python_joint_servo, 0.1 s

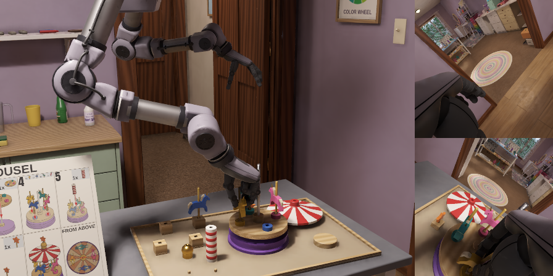R joints -32 14 108 26 -41 -19, 269 -299 123, -3 4 -100, 96 28 -2, 7, tips 15 34 124, 21 55 126, 5 56 125, -12 43 56, -28 40 51. L joints -29 31 131 12 -59 25, 359 351 311, 7 0 -100, -100 -2 -7, 96, tips 15 12 123, 26 -105 124, 5 -106 125, -16 -106 122, -40 -102 103. Torso joints 736. Base. Camera 139 -1402 612, 4 96 -28, 100 -5 -2
right.servo_j([-0.565, 0.245, 1.889, 0.459, -0.720, -0.328])
right.gripper.move(0.007)
right.move_thumb(0.015, 0.034, 0.124)
right.move_index(0.021, 0.055, 0.126)
right.move_middle(0.005, 0.056, 0.125)
right.move_ring(-0.012, 0.043, 0.056)
right.move_little(-0.028, 0.040, 0.051)
left.servo_j([-0.498, 0.545, 2.289, 0.202, -1.037, 0.428])
left.gripper.move(0.096)
left.move_thumb(0.015, 0.012, 0.123)
left.move_index(0.026, -0.105, 0.124)
left.move_middle(0.005, -0.106, 0.125)
left.move_ring(-0.016, -0.106, 0.122)
left.move_little(-0.040, -0.102, 0.103)
torso.move(0.736)
base.move(0.000, 0.000, 0.000)

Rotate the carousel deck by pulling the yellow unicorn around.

right.servo_j([-0.568, 0.233, 1.888, 0.430, -0.709, -0.293])
right.gripper.move(0.000)
right.move_thumb(0.018, 0.058, 0.114)
right.move_index(0.020, 0.042, 0.121)
right.move_middle(0.005, 0.047, 0.120)
right.move_little(-0.027, 0.040, 0.051)
